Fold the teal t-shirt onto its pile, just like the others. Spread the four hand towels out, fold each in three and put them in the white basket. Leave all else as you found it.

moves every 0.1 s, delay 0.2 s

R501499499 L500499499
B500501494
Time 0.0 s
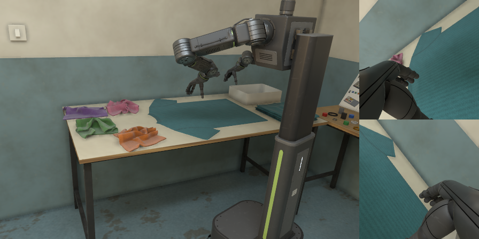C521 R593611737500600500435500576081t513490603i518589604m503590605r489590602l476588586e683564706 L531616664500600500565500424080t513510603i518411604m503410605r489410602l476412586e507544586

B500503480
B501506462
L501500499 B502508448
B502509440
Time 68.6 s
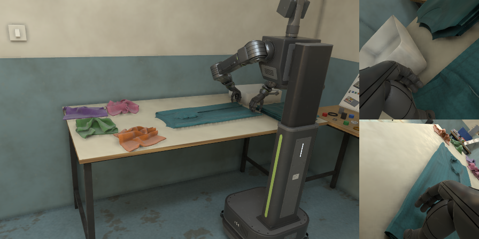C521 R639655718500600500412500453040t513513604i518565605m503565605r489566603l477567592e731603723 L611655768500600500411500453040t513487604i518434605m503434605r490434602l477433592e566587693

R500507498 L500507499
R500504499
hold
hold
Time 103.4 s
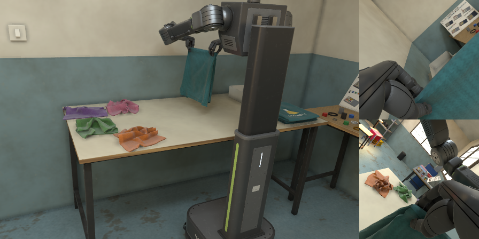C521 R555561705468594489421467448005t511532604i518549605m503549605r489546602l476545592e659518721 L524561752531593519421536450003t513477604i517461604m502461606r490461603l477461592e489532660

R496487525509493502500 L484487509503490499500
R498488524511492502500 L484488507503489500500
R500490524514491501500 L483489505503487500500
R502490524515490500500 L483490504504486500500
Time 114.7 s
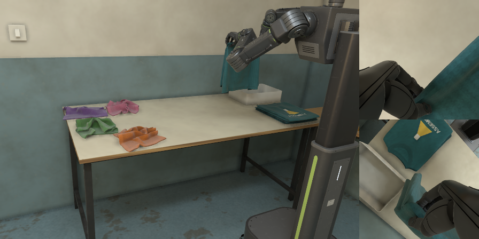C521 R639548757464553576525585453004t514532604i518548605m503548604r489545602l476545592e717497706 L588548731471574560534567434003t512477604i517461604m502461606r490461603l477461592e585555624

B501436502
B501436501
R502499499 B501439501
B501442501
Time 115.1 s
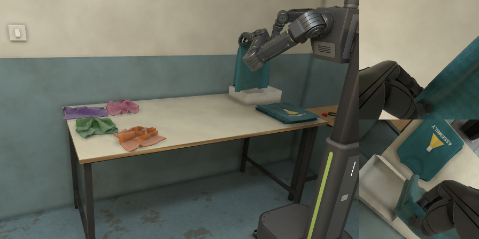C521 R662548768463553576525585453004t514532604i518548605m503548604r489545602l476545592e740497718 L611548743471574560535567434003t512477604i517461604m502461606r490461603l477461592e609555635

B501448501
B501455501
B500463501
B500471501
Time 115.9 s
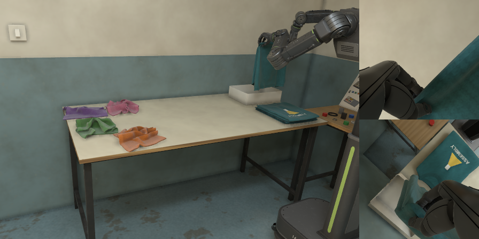C521 R693548784463553576525585453004t514532604i518548605m503548604r489545602l476545592e768497732 L643547758470574560535567434003t512477604i517461604m502461606r490461603l477461592e636555648

hold
hold
hold
hold
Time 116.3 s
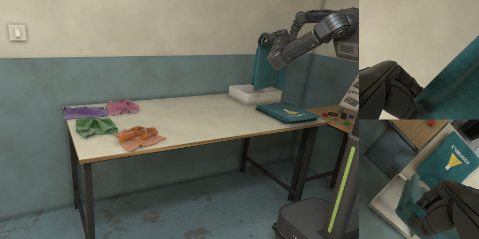C521 R692548783463553576525585453004t514532604i518548605m503548604r489545602l476545592e768497732 L641548757471574560535567434003t512477604i517461604m502461606r490461603l477461592e636555648

hold
hold
R501507501 L501507501
R503515505 L503515505
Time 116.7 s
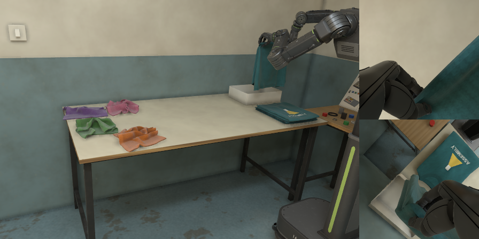C521 R692548784463553576525585453004t514532604i518548605m503548604r489545602l476545592e768497732 L642548758471574560535567434003t512477604i517461604m502461606r490461603l477461592e637555649

R506526508 L505525508
R507532508 L506530509
R506534506 L506533506
R504533501 L504533502
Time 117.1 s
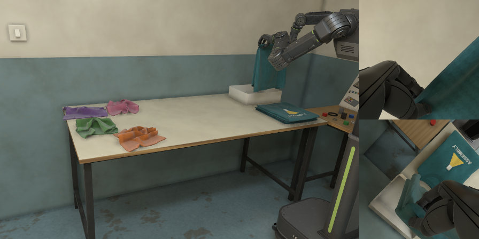C521 R693553786463553576525585453004t514532604i518548605m503548604r489545602l476545592e768501732 L643553760471574560535567434003t512477604i517461604m502461606r490461603l477461592e639558649

R504529496 L503530496
R504525492 L503527492
R507520486 L506520486e501508489
R510515481500500500500 L509515481
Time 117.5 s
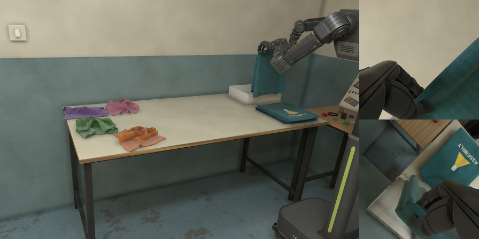C521 R694564787463553576525585453004t514532604i518548605m503548604r489545602l476545592e768506733 L644563761471574560535567434003t512477604i517461604m502461606r490461603l477461592e643562647

R513511475499500500500e514499501 L512511475
R515509471498500499500 L514509471
R515509469 L515509469
R515509469498500499500 L515509469
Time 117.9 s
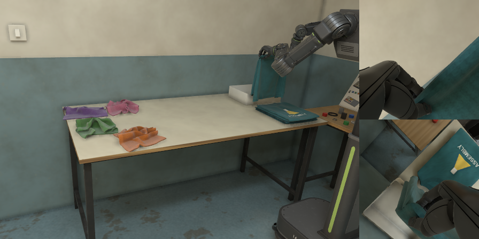C521 R697569781463553576525584453004t514532604i518548605m503548604r489545602l476545592e773506733 L647569755471574560535567434003t512477604i517461604m502461606r490461603l477461592e642565641

R515510470498500499500 L514511469
R515511470497500499500 L514512469
R515513470497500499500 L514514470
R515515470497500499500 L514516470e501508477
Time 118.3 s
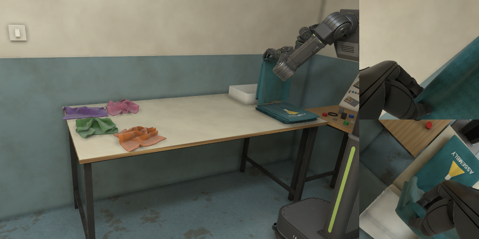C521 R702573771463555575526583451004t514532604i518548605m503548604r489545602l476545592e779507734 L652572745471574560535567434003t512477604i517461604m502461606r490461603l477461592e643569633

R514518471498500499500 L514518471
R514521471498500498500 L514521471
R514524472498500498500e506507500 L513524471
R514526472498500499500 L513526472e505508476
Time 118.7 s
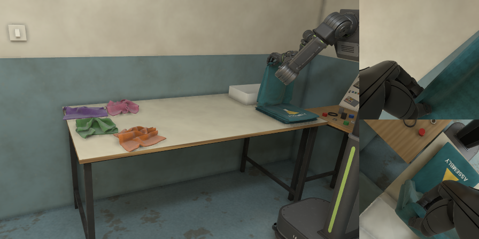C521 R707578762464558573527582449004t514532604i518548605m503548604r489545602l476545592e783509733 L656578736471574560535567434003t512477604i517461604m502461606r490461603l477461592e644572626

R513528473498500499500 L513529472
R513529473497501499500 L513529473
R512528476 L512528476
R510522481 L509523481
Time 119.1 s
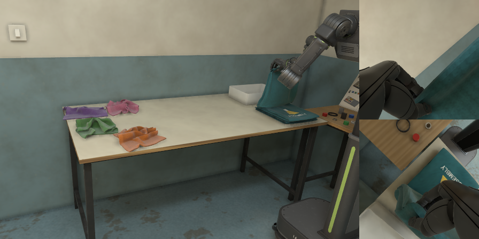C521 R711587753465560572528580447004t514532604i518548605m503548604r489545602l476545592e784511733 L661586728471574560535567435003t512477604i517461604m502461606r490461603l477461592e646575617

R506514488 L505514489
L503507494
hold
hold
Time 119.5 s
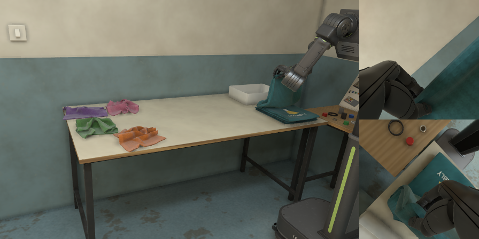C521 R714594748466561571529579446004t514532604i518548605m503548604r489545602l476545592e785515733 L664594722471574560535567434003t512477604i517461604m502461606r490461603l477461592e648576613

hold
hold
hold
hold
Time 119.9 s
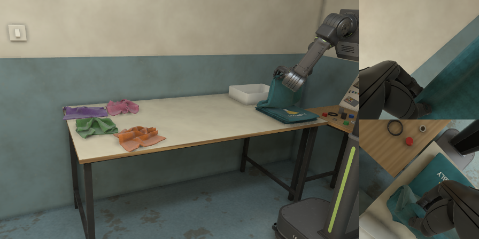C521 R714594748466561571529579446004t514532604i518548605m503548604r489545602l476545592e785515733 L664594722471574560535567434003t512477604i517461604m502461606r490461603l477461592e648576613

R500499500
hold
hold
hold
hold
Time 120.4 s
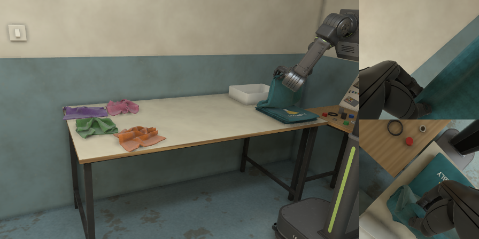C521 R714594748466562571529579446004t514532604i518548605m503548604r489545602l476545592e785515733 L664594722471574560535567434003t512477604i517461604m502461606r490461603l477461592e648576613

R503505493 L502506494
R506512488499500500500 L505513488
R509521481 L508521481
R511527477498499499500 L511526476
R512530474 L512530473e506502482
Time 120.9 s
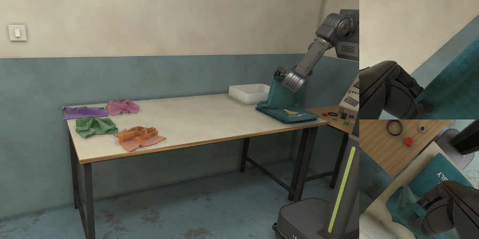C521 R715596746466562571529579445004t514532604i518548605m503548604r489545602l476545592e785517733 L665596720471574560535567434003t512477604i517461604m502461606r490461603l477461592e649577611

R512531473498500499500 L512531473
R512530473498500499500 L511530474
R512529474498500499500 L512530474
R512528475498500499500 L512529474
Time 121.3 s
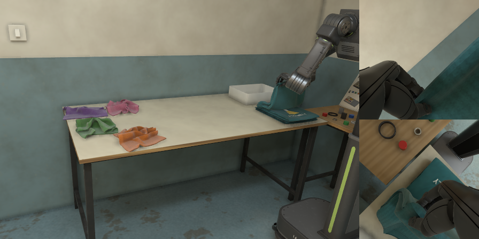C521 R719606738466563570530577444004t514532604i518548605m503548604r489545602l476545592e785523732 L669606712471574560535567434003t512477604i517461604m502461606r490461603l477461592e652578605

R512528475498500499500 L512528475
R512527476498500499500 L512527475
R512526476498500499500 L511527476
R511525477498500499500 L511526477
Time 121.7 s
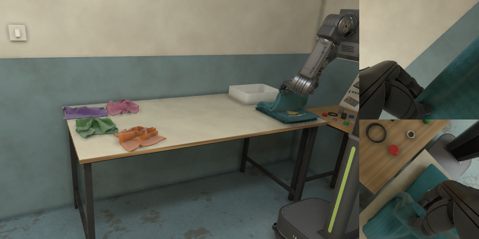C521 R722616730467565568531576442004t514532604i518548605m503548605r489545602l476545592e785529730 L672616704471574560535567434003t512477604i517461604m502461606r490461603l477461592e655578600

R511525477498500499500 L511526477
R511525478498500499500 L510525477
R511524478497500499500 L510524477
R511523478497500499500 L510523478
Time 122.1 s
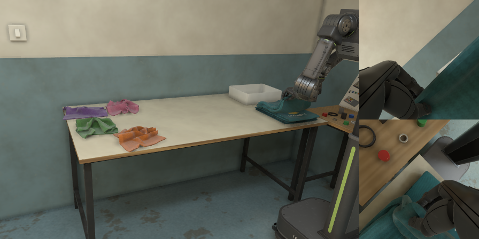C521 R726624723468567567531574441004t514532604i518548605m503548605r489545602l476545592e785535728 L676624697471574560535567434003t512477604i517461604m502461606r490461603l477461592e658579597

R510522479497500499500 L510522479
R510521480498500499500 L510521480
R509520482 L509520481
R508518483499500499500 L508519483
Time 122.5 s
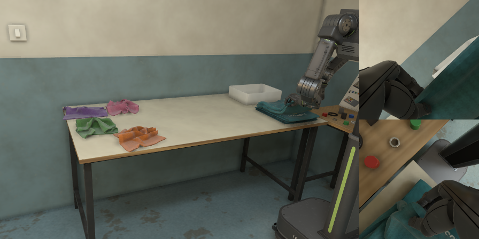C521 R730632716469570565532572438004t514532604i518548605m503548605r489545602l476545592e785540726 L679632690471574560535567434003t512477604i517461604m502461606r490461603l477461592e661580595

R507517485 L507517485
R506515486 L506516486
R506514487 L505514487
R505511490 L504511489
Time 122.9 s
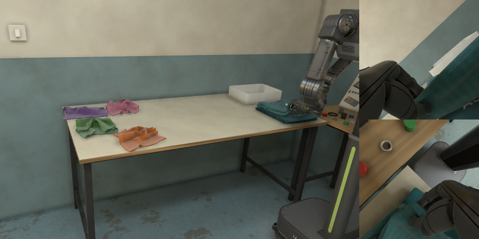C521 R732638711469571564533571438004t514532604i518548605m503548605r489545602l476545592e785545724 L682638685471574560535567435003t512477604i517461604m502461606r490461603l477461592e663580594

R504508492 L503508492
hold
hold
hold
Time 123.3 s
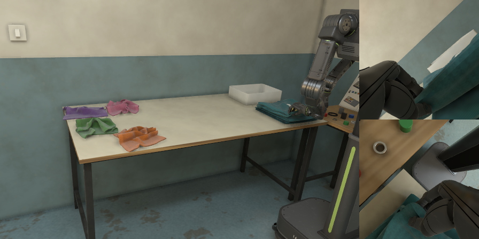C521 R734642708469571564533571437004t514532604i518548605m503548605r489545602l476545592e785547722 L683642682471574560535567434003t512477604i517461604m502461606r490461603l477461592e665581594

R500500499 L500500499
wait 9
R500501500 L499501500
R499502501 L498503500
R498504502 L498504501
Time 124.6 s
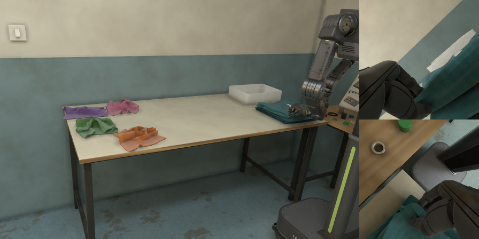C521 R734642708469571564533571437004t514532604i518548605m503548605r489545602l476545592e785548722 L683642682471574560535567434003t512477604i517461604m502461606r490461603l477461592e665581594

R497504502 L497504501
hold
hold
hold
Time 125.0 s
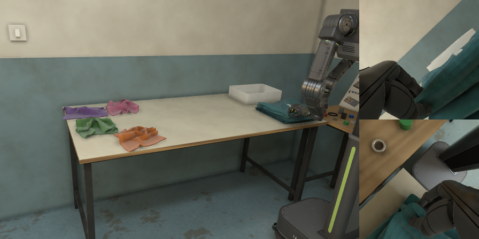C521 R733644709469571564533571437004t514532604i518548605m503548605r489545602l476545592e784548722 L682644683471574560535567434003t512477604i517461604m502461606r490461603l477461592e665581595

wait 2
Rt501520491i499489495m500496498r500499499l500502500 L500500500t503475491i499511495m502505497r500498500l499498501
Rt500506497i499499499m500504500r500507500l499507501 Lt502487497i500497500m501494500r499491501l498492501
Rt499489500i499511500m500512500r500512500l499515501 Lt501503500i501481502m501480500r499477502l498479501
Rt498483501i500514500m500514501r501515500l500515500 L500499499t500508500i501478501m500480500r499479500l500478500
Rt499481501i500514500m500512501r501511500 Lt500511500i500479499m501485499r501486499
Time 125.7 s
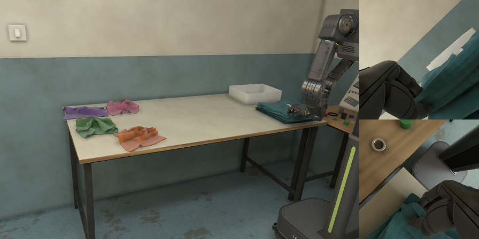C521 R733644709469571564533571437006t514532603i518550605m503551605r489549602l476549593e784548722 L682644683471574560535567434006t512477604i517459605m503457606r489455603l476456593e665581595

Rt499489500i500507500m500506500r500509500l501507499 Lt500508500m500491499r501494498
Rt500496500i500502500m500502500r500504500l501505499 Lt500503500i500495499r501497499l501496499
Ri500499500
Rt500501500 Lt500499500i500501500
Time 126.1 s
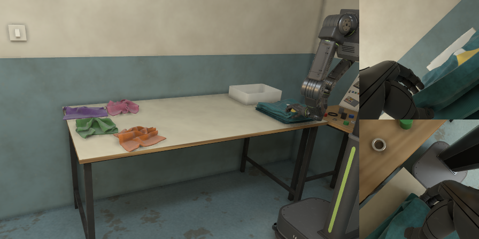C521 R733644709469571564533571437038t512514604i518565605m503564605r490563602l476563592e784548722 L682644683471574560535567434036t513486604i517436605m503438605r489437602l476436592e665581595

Rt500501500
hold
hold
R500499499
hold
L500499499
hold
R500499499 L500498499
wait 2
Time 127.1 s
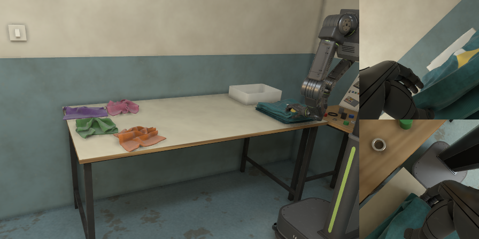C521 R733644709469571564533571437037t513515604i518564605m503564605r490564602l477566591e784548722 L682643683471574560535567434036t513485604i518436605m503436605r490436602l477434592e665581595

R501499500
hold
hold
R500499499
hold
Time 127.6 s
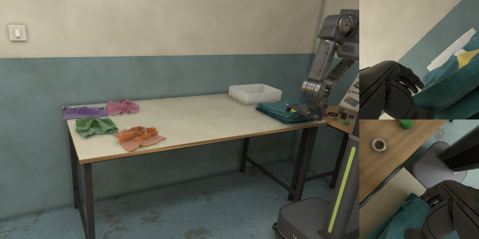C521 R733643709469571564533571437037t513515604i518564605m503564605r490564602l477566591e784548722 L682643683471574560535567434036t513485604i518436605m503436605r490436602l477434592e665581595

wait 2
R501499497 L502499497
R503499494 L503499494e497500499
R505498489 L505498489
R507496486 L506496486
R508494483 L508495483
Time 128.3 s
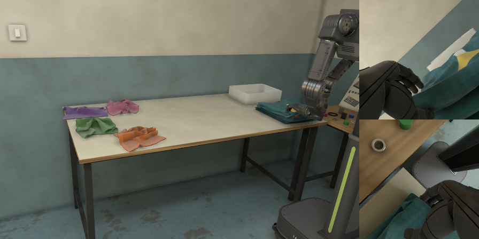C521 R733643708469571564533571437037t513515604i518564605m503564605r490564602l477566591e785548722 L683643682471574560535567434036t513485604i518436605m503436605r490436602l477434592e664581594

R509493481 L509493481
R511491477 L511491477e503495481
R512489474 L512488474e506493475
R511485476 L511485476e504493475
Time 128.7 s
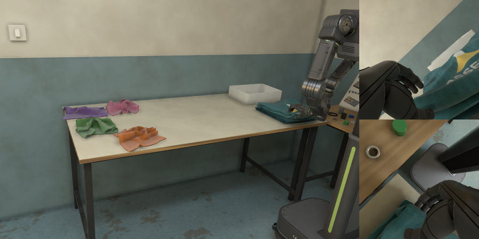C521 R736641703469571564533571437037t513515604i518564605m503564605r490564602l477566591e787549721 L685641677471574560535567434036t513485604i518436605m503436605r490436602l477434592e664580590

R508481480 L508481480e499492478
R503473487498500499500 L502473487499501500500e492490480
R497466492497500499500 L497466492e486488481
R494464496496500498500 L494465495498500499500e485487483
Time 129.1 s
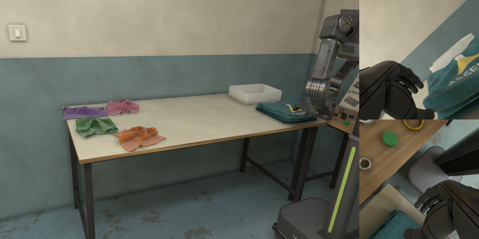C521 R739636695469571564533571437037t513515604i518564605m503564605r490564602l477566591e789549721 L689636669471575560535567434036t513485604i518436605m503436605r490436602l477434592e664577583

R494468497497500498500 L494468497498500499500
R496478498498500499500 L496478498
hold
hold
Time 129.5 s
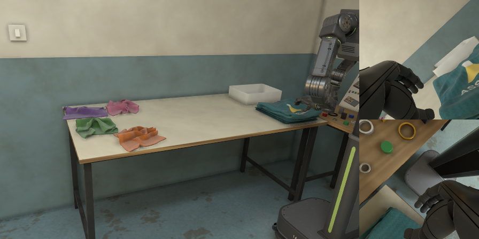C521 R738626694471574561534567435037t513515604i518564605m503564605r490564602l477566591e789544724 L687626668472577558535564432036t513485604i518436605m503436605r490436602l477434592e660573578

hold
hold
hold
hold
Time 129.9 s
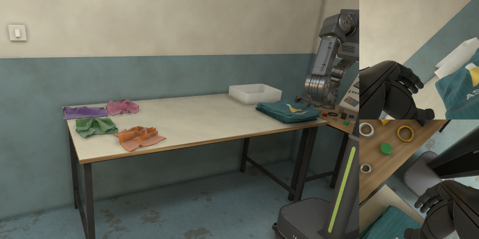C521 R737624694471574560534567434037t513515604i518564605m503564605r490564602l477566591e789543724 L687624668472577558535564432036t513485604i518436605m503436605r490436602l477434592e660573577

R500500499
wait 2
R500498501496503502500t500503500i500499500m500499500r500499500l500499500 L499498499499500500500t500497500i500501500r500501500l500501500
R499495502492505504500t500507499i500496499m500498499 L498496500498500499500t500493499i500503500m500501500
R499492504487509507500t500502500i500499500m500499500 L497493500496500498500t500498500i500501500m500500501
R499490505484512508500t500498500 L496491501495500498500t500501500m500501500
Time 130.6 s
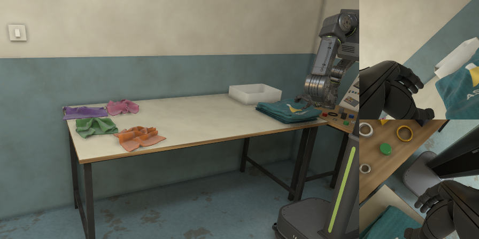C521 R737624694471576558532565431033t513518604i518562605m503563605r490563602l477565591e791542724 L687624668472577557535564431033t513483604i517437605m503436605r490436602l477435592e659573577

R499489506482514509500 L495490501494500498500
R499488506482515509500 L495490501494501498500m500501500
R499488506482515508500 L495490501494501498500
R498488506482516508500 L495490501494501498500
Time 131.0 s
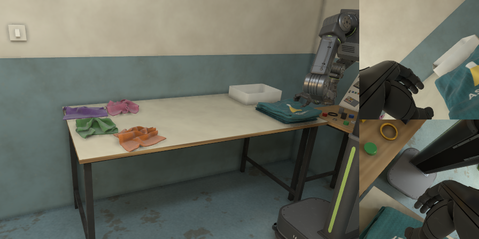C521 R737621695472583547516553417034t513516604i518562605m503563605r490563602l477565591e800537725 L685621668474581552537558428033t513483604i518438605m503437605r490437602l477435592e657571576

R498489506482516507500 L495491501494500498500
R498489506483517507500 L495491501494500498500
R499490506483517506500 L495491501495500498500
R499490506484517505500 L495491501495501498500
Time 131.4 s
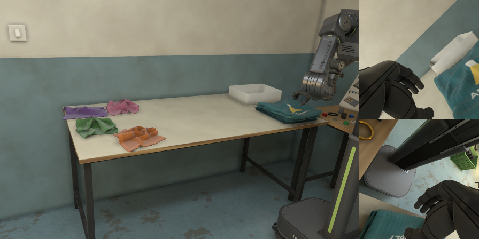C521 R736617697472590535496535406034t513516604i518562605m503563605r490563602l477565591e807532724 L684618669477585547538552424033t513483604i518438605m503437605r490437602l477435592e655570575

R499491507484518504500 L495491501495501497500
R498491506485518504500 L495492501495500497500
R499492506486519503500 L495492501495500498500
R499492506486519503500 L495493501495500498500
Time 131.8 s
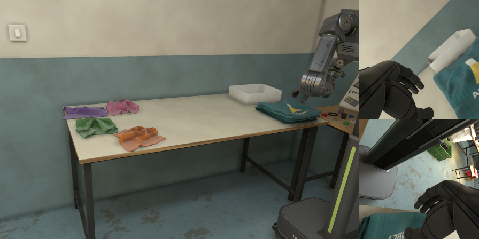C521 R736614699474594523476517404034t513516604i518562605m503563605r490563602l477565591e812530722 L682616669480589542539546420033t513483604i518438605m503437605r490437602l477435592e653569575

R499493506487519503500 L495493501495501498500
R499493505488519503500 L495493501495501498500
R499494505489520502500e510497495 L496493501496500498500
R499494505489520501500 L495494500496500498500
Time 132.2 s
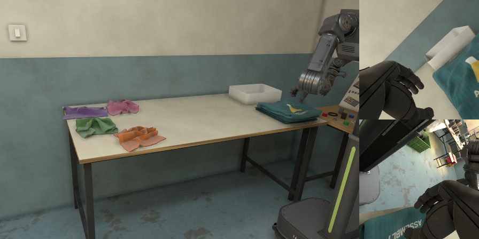C521 R735612701475596514455502410034t513516604i518562605m503563605r490563602l477565591e816530720 L680613670482591537539541418033t513483604i518438605m503437605r490437602l477435592e651568576

R498495505490520501500 L495494500496500498500
R499495505491520501500 L495495501496500498500
R499496504493521501500 L495495501496500498500
R499496504494520501500 L495496501496500498500
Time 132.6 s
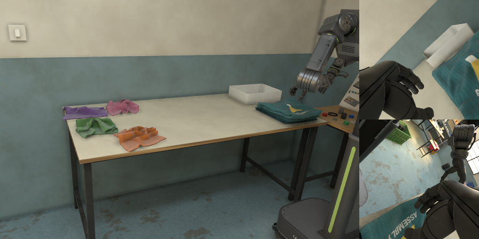C521 R735611703477597508436491423034t513516604i518562605m503563605r490563602l477565591e819529718 L679612670484593532540536416033t513483604i518438605m503437605r490437602l477435592e649568577

R499497502496514501500
R500498501497508501500
hold
R500500499
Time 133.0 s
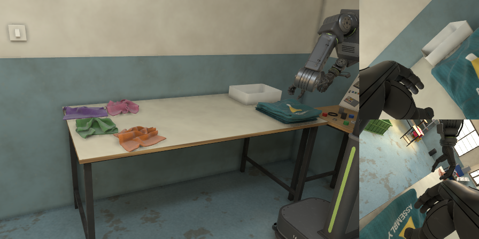C521 R734610704477597507424487436034t513516604i518562605m503563605r490563602l477565591e822529717 L678611670486595529541532415033t513483604i518438605m503437605r490437602l477435592e647567577

hold
hold
R500498500498506500500 L498498499499500500500
R499497502496513500500 L497497500498500499500
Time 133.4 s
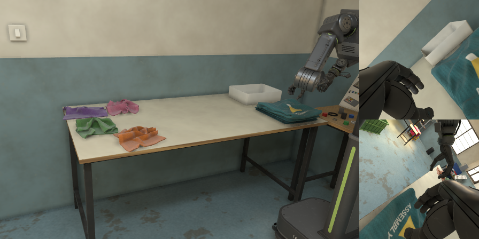C521 R734610704477597507423486437034t513516604i518562605m503563605r490563602l477565591e822529716 L677611670486595529541532415033t513483604i518438605m503437605r490437602l477435592e647567577

R499497504495519500500 L495496501497500499500
R499497505495521500500 L495496501496500498500
R499497505495521500500 L495496501496500498500
R498497504494521500500 L495496501496500498500
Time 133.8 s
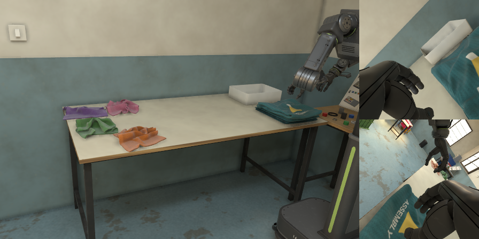C521 R734609706479597506414484452034t513516604i518562605m503563605r490563602l477565591e823528716 L676610671487596526541529414033t513483604i518438605m503437605r490437602l477435592e646567578

R498497503494522500500 L495496501496500498500
R498497503494522500500 L495496500
R499497504495522500500 L495496500497500499500
R499497505495522499500 L495496500497500499500
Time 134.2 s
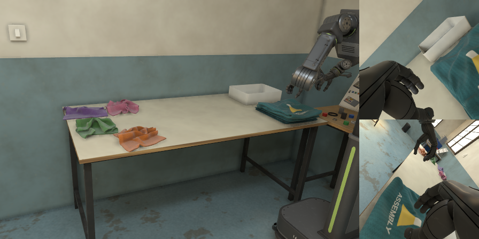C521 R734608707480598504405482475034t513516604i518562605m503563605r490563602l477565591e826530713 L675609671490597522542524412033t513483604i518438605m503437605r490437602l477435592e644566580

R499497505496523499500 L495497501496500499500
R499497506496523499500 L495497501497500498500
R498497506496523499500 L495497501497500498500
R498497506497523499500 L494497501497500498500
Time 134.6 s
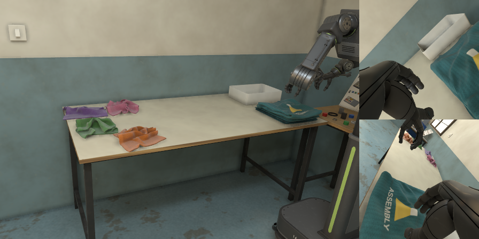C521 R733608709483598503402483500034t513516604i518562605m503563605r490563602l477565591e830536706 L673608672491598518542520412033t513483604i518438605m503437605r490437602l477435592e642566581

R498498505497524498500 L494497501497500499500
R499498505497524498500 L495497501497500499500
R499498505498524498500 L495498501497500499500
R498498504498523498500 L495498501497500499500
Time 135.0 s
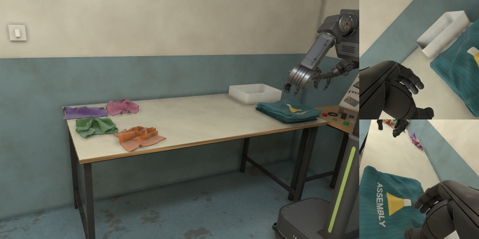C521 R733607711486599504405485526034t513516604i518562605m503563605r490563602l477565591e831541702 L671607672493599515542516411033t513483604i518438605m503437605r490437602l477435592e641565582

R498498505499523498500 L495498501
R498498504499524498500 L495498500498500499500
R499498504499524498500e491519493 L495498500498500499500
R499499504499524498500e489519493 L495498501497500498500
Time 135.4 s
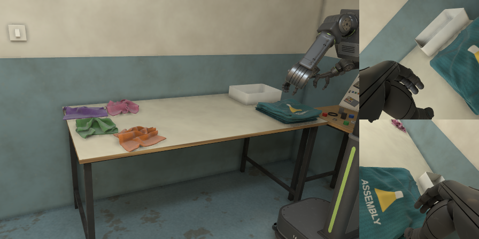C521 R732607713489599505414488550034t513516604i518562605m503563605r490563602l477565591e830547698 L670607673494599512543513411033t513483604i518438605m503437605r490437602l477435592e639565583

R498499504500524498500e487521494 L495499501
R498499504500523497500e485523492 L495499501498500499500
R499499504501520498500e485521493 L496500500
R499499503501516498500 L497499500499500500500
